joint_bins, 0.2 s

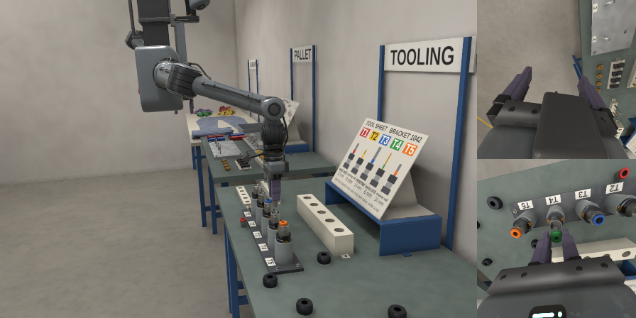R joints 85 87 -106 82 -69 3 86, 351 -639 1014, 0 1 -100, 0 100 1, 24. L joints 45 142 -75 131 -56 16 154, 100 581 1164, 0 0 -100, 91 -41 0, 94. Torso joints 569. Base. Camera 59 -1796 1446, 15 96 -25, 98 -16 -5

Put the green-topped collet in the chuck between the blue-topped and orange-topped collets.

125 127 127 126 132 129 127 0 128 128 128 128 128 128 128 255 128 128 128 128
